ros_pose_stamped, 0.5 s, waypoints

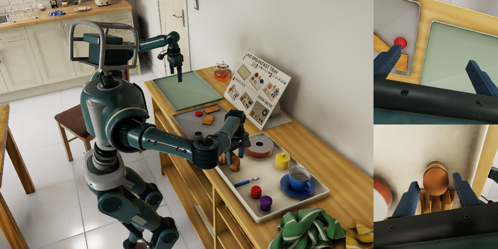R 456 -277 66, 1 1 -100, -96 -27 -1, 57. L 420 332 215, 0 0 -100, -1 100 0, 110. Base. Camera -90 -1250 976, 28 79 -55, 93 -37 -6
right_pose: {position: {x: 0.4564, y: -0.2766, z: 0.0663}, orientation: {x: -0.797, y: 0.604, z: 0.000, w: 0.005}}
right_gripper: {position: 0.0566}
left_pose: {position: {x: 0.4199, y: 0.3320, z: 0.2150}, orientation: {x: 0.006, y: -1.000, z: 0.002, w: 0.000}}
left_gripper: {position: 0.1100}
base: {forward: 0.0000, left: 0.0000, turn_left: 0.000}

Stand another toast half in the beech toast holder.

right_pose: {position: {x: 0.4949, y: -0.2202, z: 0.1146}, orientation: {x: -0.743, y: 0.663, z: 0.025, w: 0.088}}
right_gripper: {position: 0.0966}
left_pose: {position: {x: 0.4196, y: 0.3322, z: 0.2151}, orientation: {x: 0.006, y: -1.000, z: 0.002, w: 0.000}}
base: {forward: 0.0001, left: 0.0002, turn_left: 0.000}
